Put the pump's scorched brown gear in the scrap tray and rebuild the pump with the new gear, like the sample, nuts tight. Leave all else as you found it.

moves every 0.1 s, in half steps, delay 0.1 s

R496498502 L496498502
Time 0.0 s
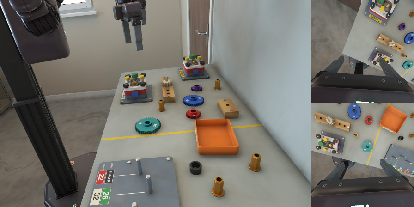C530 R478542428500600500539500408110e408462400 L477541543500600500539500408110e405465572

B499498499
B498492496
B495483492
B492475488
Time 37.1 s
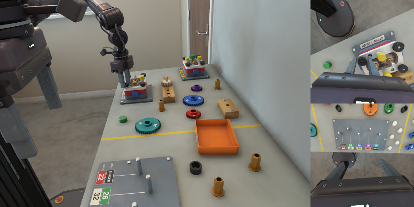C530 R455542318500600500514500401110e380462308 L457598476499600500563500577034e414494525

L498498501500618500500
L499500503500618500500e501504502
L498500501500618500500
L496500502498616501500
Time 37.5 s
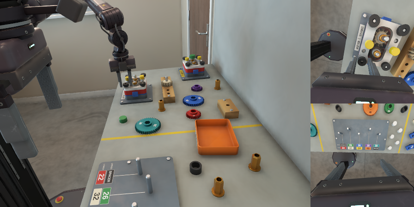C530 R455542317500600500514500401110e380462308 L457598476500600501600500498034e414494525

L498498501498610501484
L498498501500568500500
hold
hold
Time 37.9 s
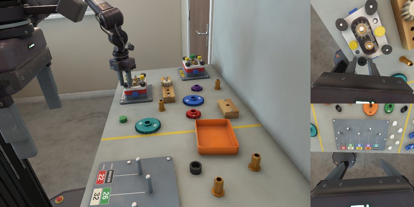C530 R455542317500600500514500401110e380462308 L457598476500600500586501448027e414492524

L498500501499500498500
hold
L498498501500492500500
L498498501500450500500
L498498501500406500500
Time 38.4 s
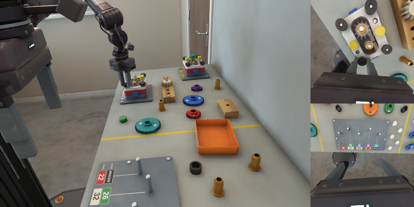C530 R455542317500600500514500401110e380462308 L457598476500600500589501455026e414493525

L498498501500386500500
L498498501500382500500
L498498501500382500500e502516504
L498498501500382500500
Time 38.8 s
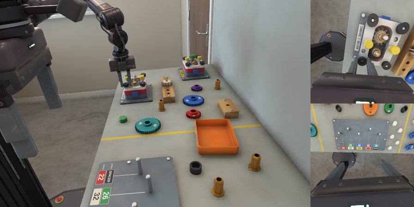C530 R455542318500600500514500401110e380462308 L457598476499600500592501538026e414498527

L498496501500382500500
L498496501500382500500e500514504
L498496501500384500500
L498496501500384500500
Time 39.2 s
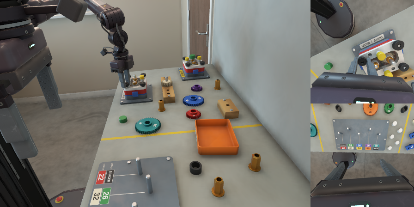C530 R455542318500600500514500401110e380462308 L457598476500600500528500596026e413501529

L498496501500382500500
L498496501500382500500e501492497
L498494501500382500500
L498494501501382502500e504504498
